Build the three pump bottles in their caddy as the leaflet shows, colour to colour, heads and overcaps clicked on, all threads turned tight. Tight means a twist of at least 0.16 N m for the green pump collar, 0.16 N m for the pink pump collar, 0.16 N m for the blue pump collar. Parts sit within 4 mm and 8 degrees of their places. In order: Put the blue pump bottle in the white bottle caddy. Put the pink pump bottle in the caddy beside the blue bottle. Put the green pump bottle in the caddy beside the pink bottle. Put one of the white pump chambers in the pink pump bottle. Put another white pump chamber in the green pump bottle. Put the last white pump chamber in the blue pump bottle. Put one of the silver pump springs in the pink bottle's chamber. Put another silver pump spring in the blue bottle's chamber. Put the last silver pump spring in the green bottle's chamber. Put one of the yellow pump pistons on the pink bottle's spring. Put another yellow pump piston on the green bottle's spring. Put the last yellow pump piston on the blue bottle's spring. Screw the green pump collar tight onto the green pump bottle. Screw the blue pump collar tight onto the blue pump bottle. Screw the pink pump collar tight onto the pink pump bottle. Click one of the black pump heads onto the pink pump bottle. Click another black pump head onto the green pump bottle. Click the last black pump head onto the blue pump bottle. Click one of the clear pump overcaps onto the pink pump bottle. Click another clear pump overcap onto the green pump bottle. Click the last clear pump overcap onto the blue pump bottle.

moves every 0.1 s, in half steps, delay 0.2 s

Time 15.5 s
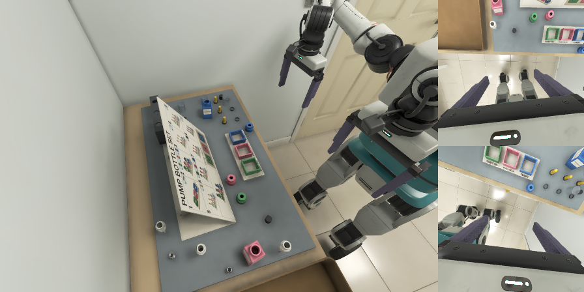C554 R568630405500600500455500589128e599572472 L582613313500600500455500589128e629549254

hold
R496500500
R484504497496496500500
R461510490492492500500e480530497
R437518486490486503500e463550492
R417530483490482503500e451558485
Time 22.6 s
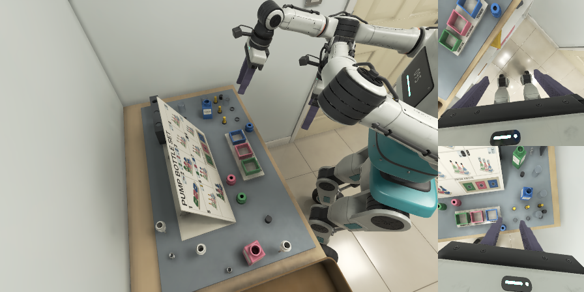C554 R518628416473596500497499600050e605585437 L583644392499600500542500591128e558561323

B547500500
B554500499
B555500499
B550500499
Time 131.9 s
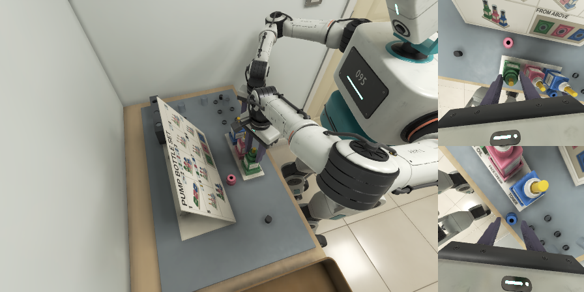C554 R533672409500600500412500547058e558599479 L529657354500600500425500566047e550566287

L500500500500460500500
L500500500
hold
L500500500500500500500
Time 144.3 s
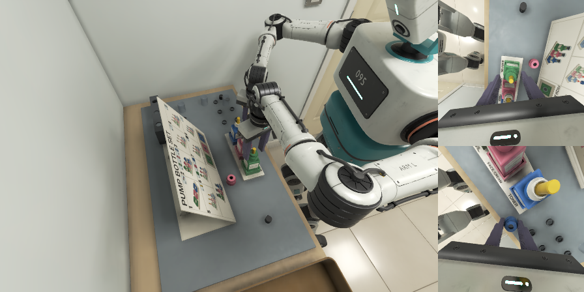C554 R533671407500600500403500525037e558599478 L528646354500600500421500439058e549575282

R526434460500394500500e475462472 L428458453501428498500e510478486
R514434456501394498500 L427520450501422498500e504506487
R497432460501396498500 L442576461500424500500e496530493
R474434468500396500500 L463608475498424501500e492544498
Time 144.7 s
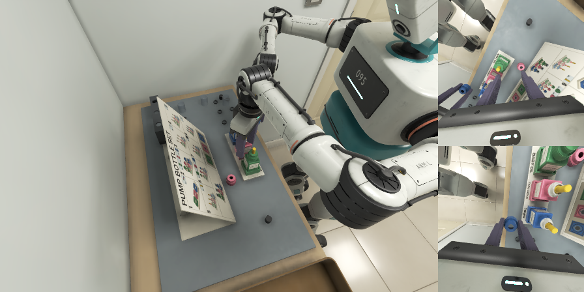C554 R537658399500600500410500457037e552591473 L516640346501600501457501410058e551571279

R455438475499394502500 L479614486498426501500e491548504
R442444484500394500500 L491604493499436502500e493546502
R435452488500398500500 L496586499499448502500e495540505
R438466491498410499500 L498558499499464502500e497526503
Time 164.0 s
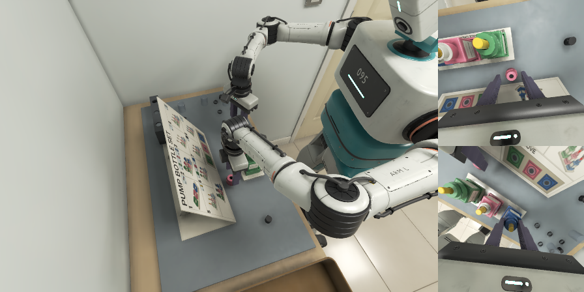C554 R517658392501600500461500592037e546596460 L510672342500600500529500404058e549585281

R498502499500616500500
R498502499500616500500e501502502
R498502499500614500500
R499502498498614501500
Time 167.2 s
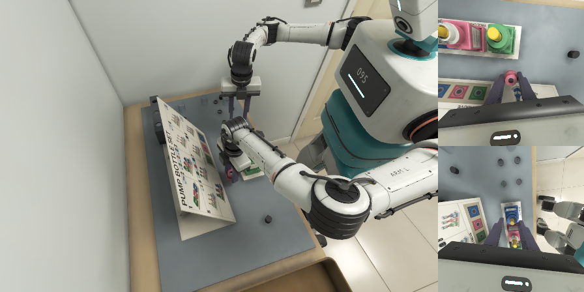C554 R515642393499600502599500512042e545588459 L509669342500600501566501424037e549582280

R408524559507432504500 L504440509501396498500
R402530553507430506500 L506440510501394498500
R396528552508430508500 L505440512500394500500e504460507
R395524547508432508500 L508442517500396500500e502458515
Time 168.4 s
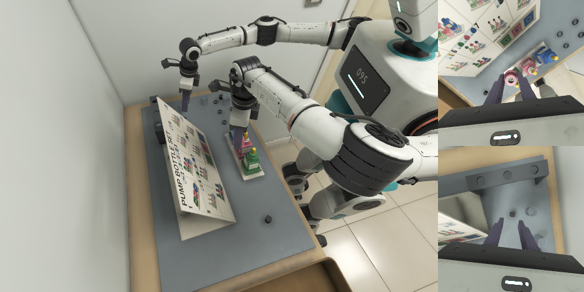C554 R458663423478598498494501600042e542596450 L516636357500600500504500600037e550558293

R494534498501480504500 L524508555502398501500e502482546
R499514498 L520514545502410501500e501486540
R501506498499498502500 L515518533500426500500e501492534
L509518521500448500500e500498521
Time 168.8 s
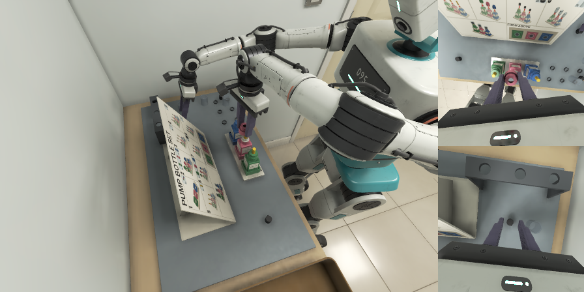C554 R455673423475597493471500596042e543600449 L522638370500600500428500569037e551554303

L504514509502470501500e500500508
L501508502502486501500
hold
hold
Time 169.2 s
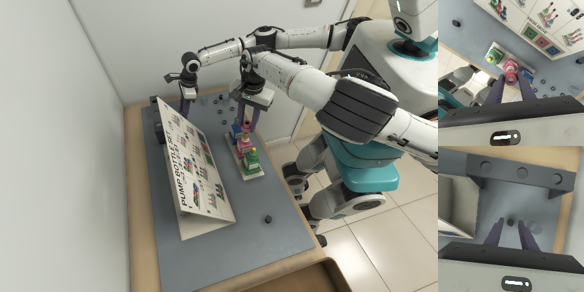C554 R455674423475597493471500596042e543600450 L523641373500600500412500548037e551554306

hold
hold
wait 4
L501512496
L500524494
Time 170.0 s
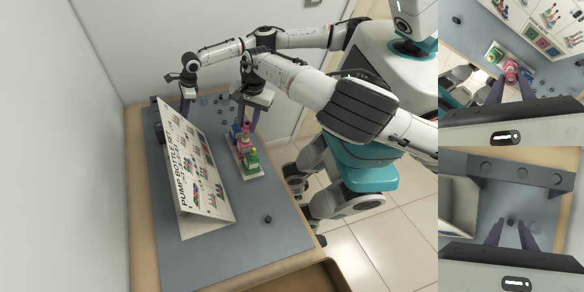C554 R455674423475597493471500596042e543600450 L523641373500600500412500547037e551553306

L499530496
L500534500
L500536500
L500534500
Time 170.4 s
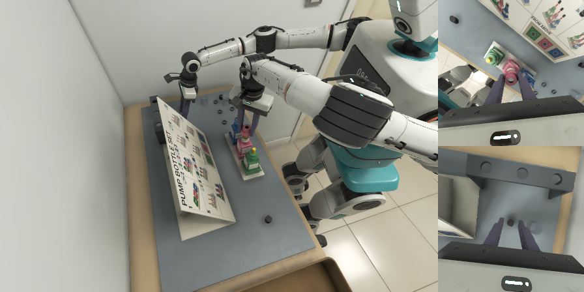C554 R455674423475597493471500596042e543600450 L523648373500600500412500547037e549556306

L500534500
L500532500
L500526500
L500516500
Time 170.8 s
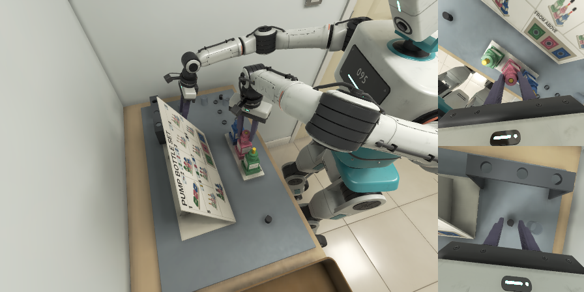C554 R455674423475597493471500596042e543600450 L523654373500600500412500547037e548560307

L500508500
hold
hold
L500502500500548500500e498506499
L500502500500598500500
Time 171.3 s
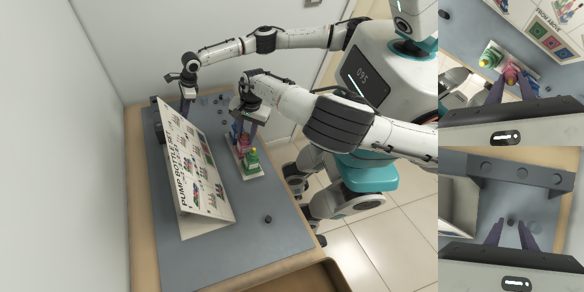C554 R455673423475597493471500596042e543600450 L523656373500600500412500547037e547561307

L500504500500616500500e494520492
L500504500500618500500
L500504500500620500500
L500502500501618498500e494522492
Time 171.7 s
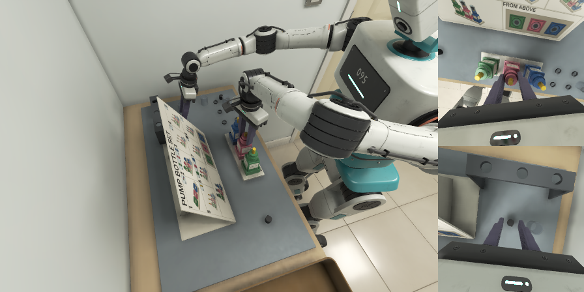C554 R455673423475597493471500596042e543600450 L523656373500600500462500592037e546565305

L500502500501618498500
L500502500500618500500e496520493
L500502500500618500500e497516495
L500502500501618498500
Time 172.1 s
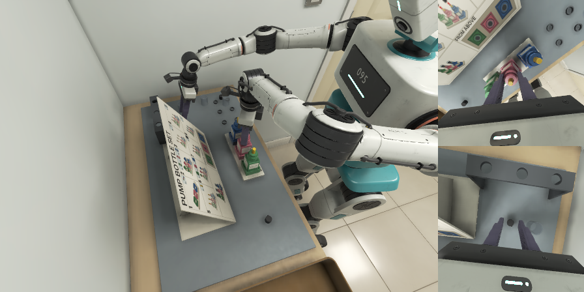C554 R455673423475597493471500596042e543600450 L523657373500600500548500588037e545570304

L500502500500618500500e497516497
L502502499500618500500
L501502498500616500500e498510499
L501502498500616500500
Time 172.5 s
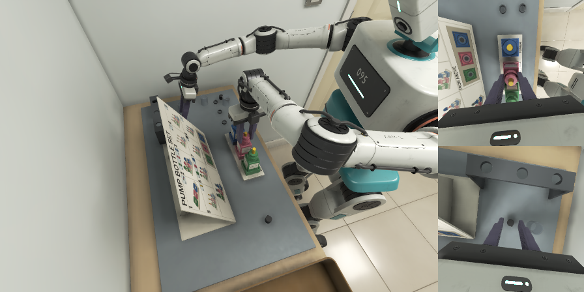C554 R455673423475597493471500596042e543600450 L523657373500600500600500507037e545573303

L501502498500618500500
L501502498498618499500e498512499
L501502498498618499500
L501502498498616499500e499510498
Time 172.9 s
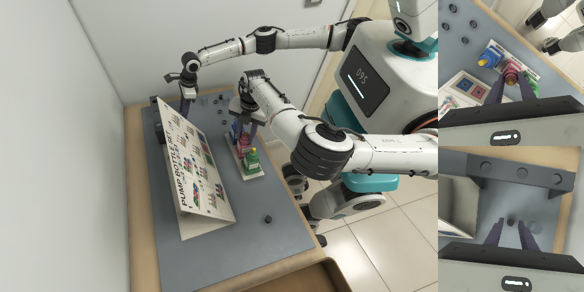C554 R455673423475597493471500596042e543600450 L523657373500600500568500427037e544576302

L501502498500616500500
L501502498498618499500e499506502
L501502498498618499500
L501502498500618500500e499504502
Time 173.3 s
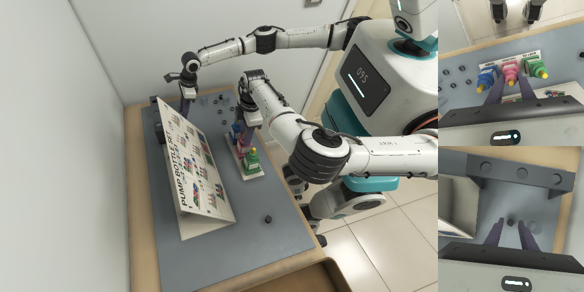C554 R455674423475597493471500596042e543600450 L523657373500600501498501400037e544578301

L501502498500618500500
L501502498500608500500
L501502498498568499500
hold
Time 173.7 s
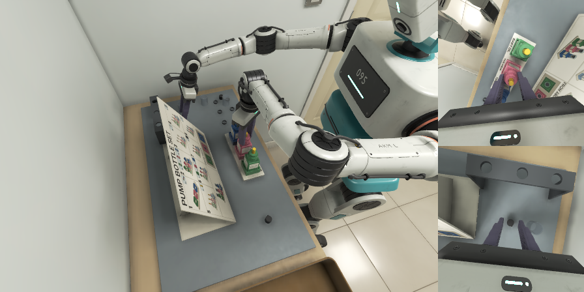C554 R455673423475597493471500596042e543600450 L523657373500600501422500438037e544580301

L500502500500504500500
hold
hold
L500502500498500499510
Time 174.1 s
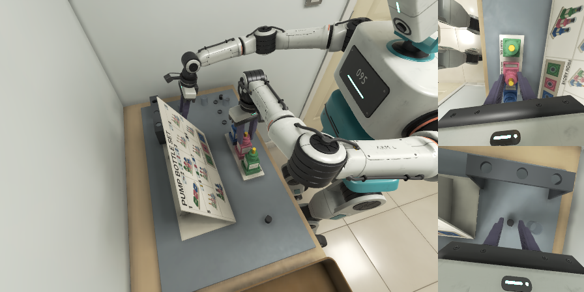C554 R455673423475597493471500596042e543600450 L523657373500600500411500455037e544580301

hold
hold
R500500500
hold
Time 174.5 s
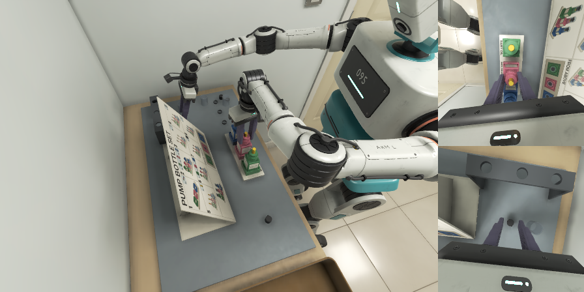C554 R455674423475597493471500596042e543600450 L523657373500600500411500455037e544580301

hold
L500500500500490500500
L500500500500450500500e501492498
L500500500500410500500
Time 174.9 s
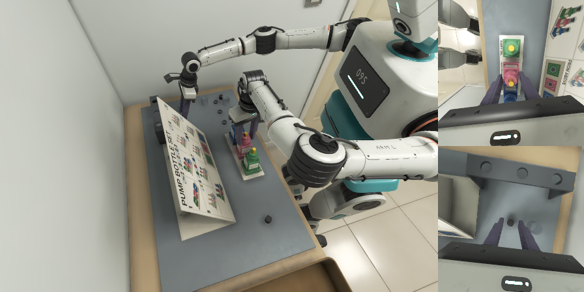C554 R455674423475597493471500596042e543600450 L523657373500600500412500453047e544580301

L500498500499390502500e501486504
L500500500499386502500
L499498502500386500500
L500500500500386500500e501488504
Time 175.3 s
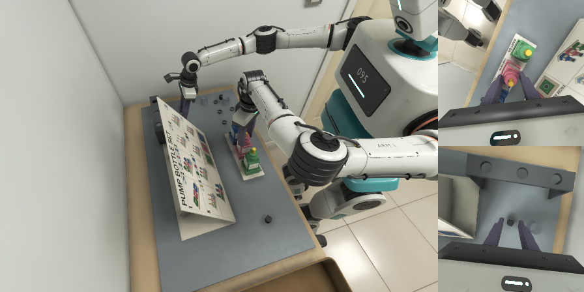C554 R455674423475597493471500596042e543600450 L523657372500600499459499409047e544578302

L500500500500386500500
L500500500500386500500
L500500500500386500500e501488502
L500500500500386500500
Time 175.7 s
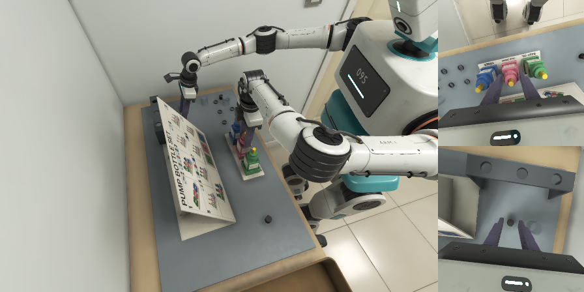C554 R455673423475597493471500596042e543600450 L523657373500600500542500409047e544576302

L500500500500386500500
L500500500500386500500e501490502
L500500500500386500500
L502500501500386500500e502484507
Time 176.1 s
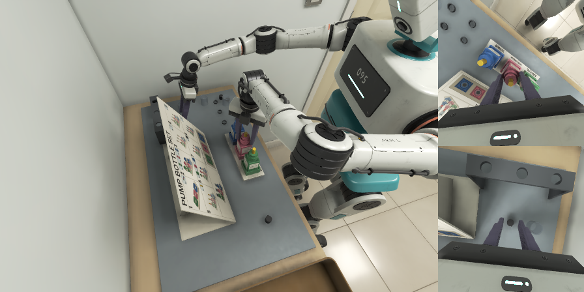C554 R455674423475597493471500596042e543600450 L523657373500600500596500474047e545574302

L500500500500386500500
L500500500500386500500
L500500500500386500500e502484507
L500500500500386500500
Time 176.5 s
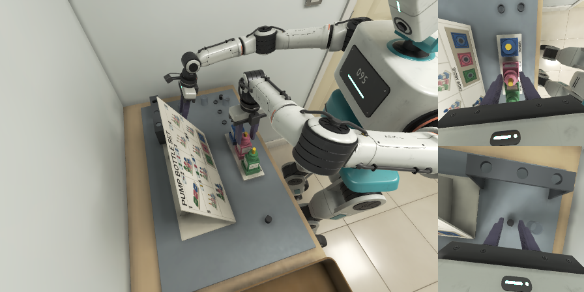C554 R455674423475597493471500596042e543600450 L523657373500600500583500556047e545571303

L500500500501386498500e504482507
L500500500501386498500
L500500500500386500500
L500500500500386500500e504480507
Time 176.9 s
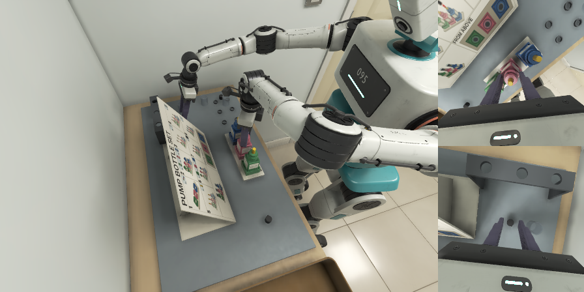C554 R455674423475597493471500596042e543600450 L523657373500600500500500600047e546567305

L500500500500386500500
L500498500500386500500
L500500500500386500500e507478512
L500500500500394500482
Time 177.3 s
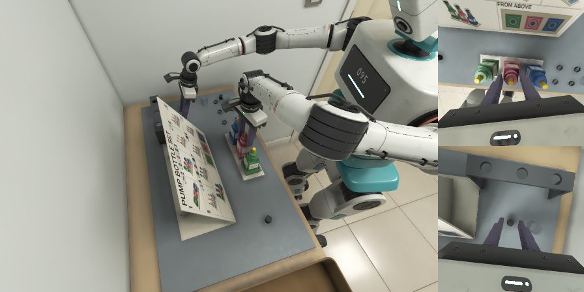C554 R455673423475597493471500596042e543600450 L523657373500600500431500573047e547563306

L500500500500434500500
L500500500500476500500
hold
hold
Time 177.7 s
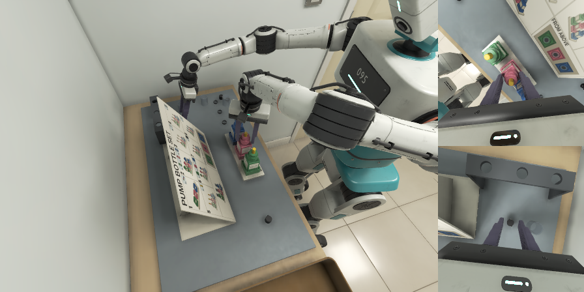C554 R455674423475597493471500596042e543600450 L523657373500600500402500519047e548560308

hold
hold
hold
L500500500500550500500
L500500500500598500500e494516490
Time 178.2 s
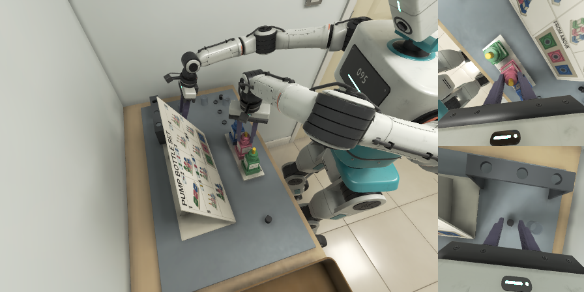C554 R455673423475597493471500596042e543600450 L523657373500600500402500519037e548560308

L501500498500614500500
L501500498500614500500
L501500498500614500500e494522492
L500502500498614499500
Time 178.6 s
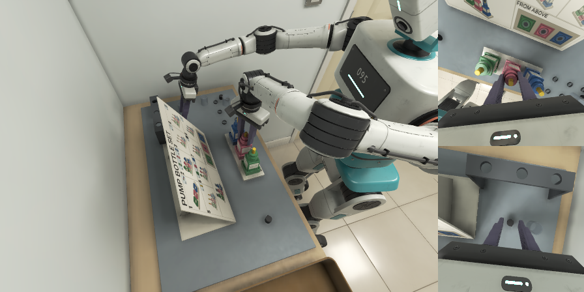C554 R455673423475597493471500596042e543600450 L523657373500600501445499583037e546565305

L502502501498616499500e497516497
L501500498498616499500
L501500498500616500500e497512495
L501500498500614500500
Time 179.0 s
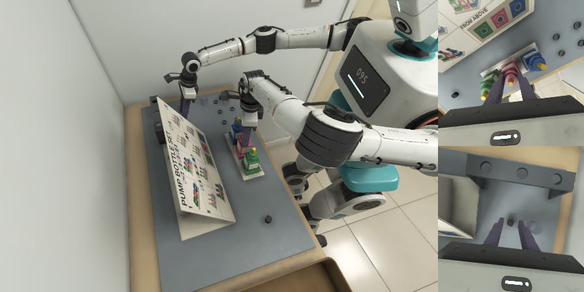C554 R455674423475597493471500596042e543600450 L523657373500600500529500596037e545569304

L500500500498614499500
L500502500498616499500e498514501
L500500500500616500500
L501500498500616500500
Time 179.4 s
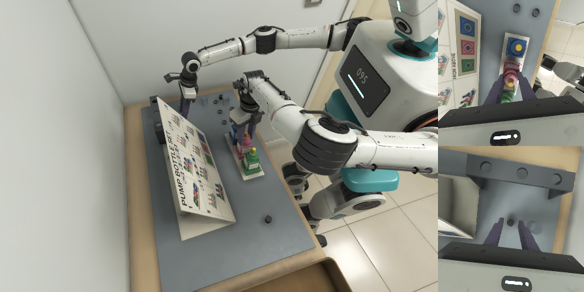C554 R455674423475597493471500596042e543600450 L523658373500600500596500530037e545572303

L501500498500616500500e498508499
L501500498500614500500
L500500500500614500500
L500502500500616500500e498512499
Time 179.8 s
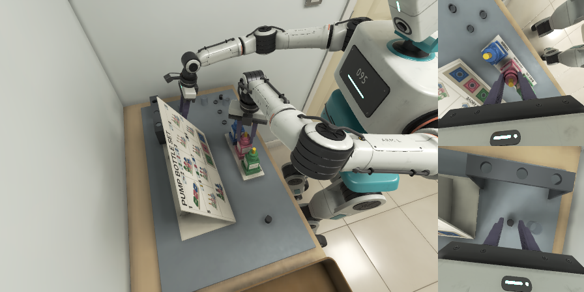C554 R455673423475597493471500596042e543600450 L523658373500600500590500456037e545575302

L501500498500616500500
L501500498499616502500
L500502500500616500500e499506502
L500500500498614499500
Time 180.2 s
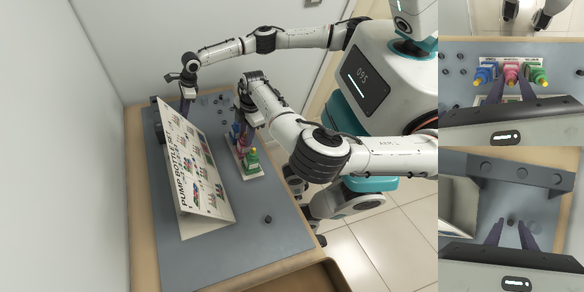C554 R455674423475597493471500596042e543600450 L523658373500600501512501401037e544578301

L500500500500614500500
L501500498500616500500e499510496
L501500498500616500500
L500500500500608500500e499502502
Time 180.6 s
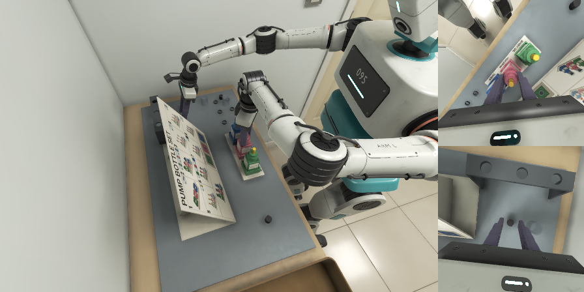C554 R455673423475597493471500596042e543600450 L523658373500600500441500420037e544580301

L500502500498566499500
L500500500498524499500
L500500500500504500500
hold
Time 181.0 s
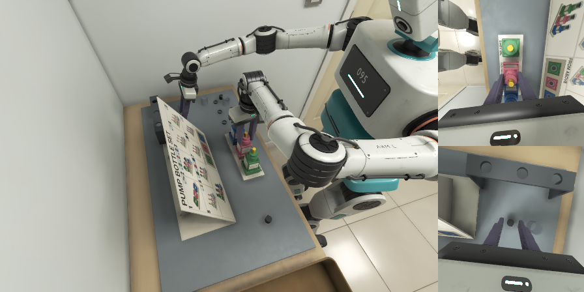C554 R455674423475597493471500596042e543600450 L523658373500600500409500460037e544580301

L501500498500500500510
hold
hold
hold
hold
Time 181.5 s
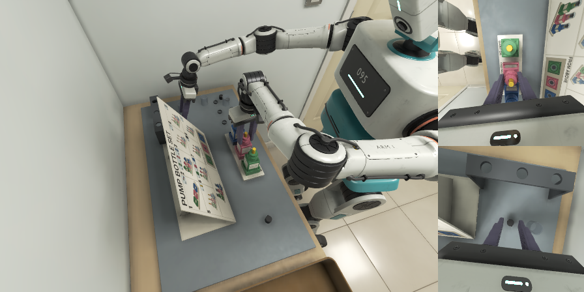C554 R455674423475597493471500596042e543600450 L523658373500600500408500460041e544580301

hold
L499500502500492500500
L499500502500452500500
L500500500500412500500
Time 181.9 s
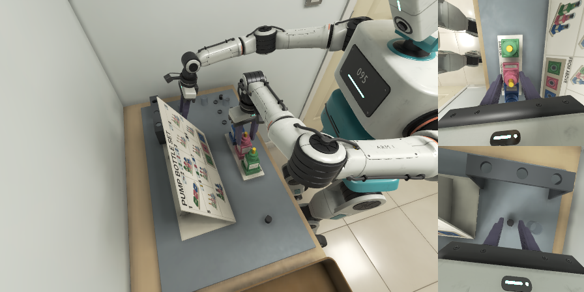C554 R455673423475597493471500596042e543600450 L523658372500600500409500458047e544580301

L500500500500394500500e501488504
L500500500500388500500
L500498500500388500500
L500498500500388500500e500494500
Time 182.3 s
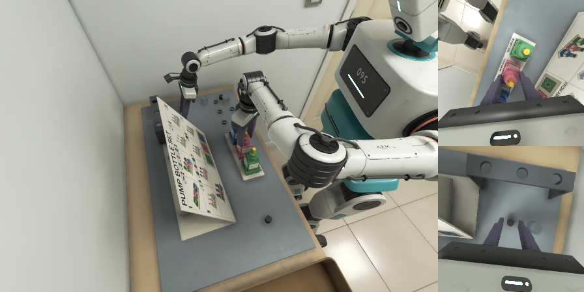C554 R455674423475597493471500596042e543600450 L523658373500600500452500412047e544579301

L500500500498388499500
L502502501498390499500e501490504
L502502501500390500500
L500498500500388500500e501488502
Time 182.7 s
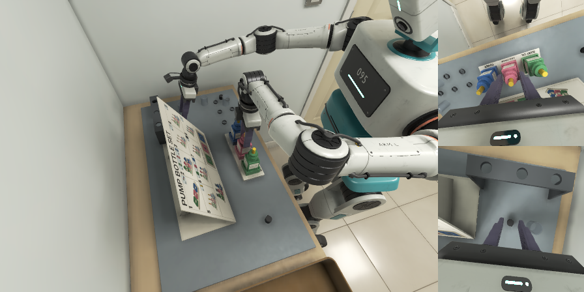C554 R455674423475597493471500596042e543600450 L523658373500600500544500410047e544577302

L498500499500388500500
L500500500500390500500e501488502
L500500500500390500500
L500500500500388500500e502484507
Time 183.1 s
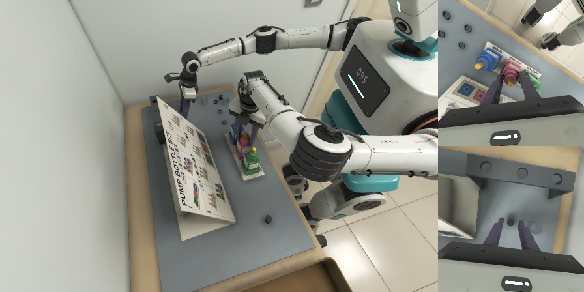C554 R455674423475597493471500596042e543600450 L523658373500600500593500463047e544575302

L500500500498388499500
L500498500500388500500
L500500500500388500500e502488501
L500500500500390500500
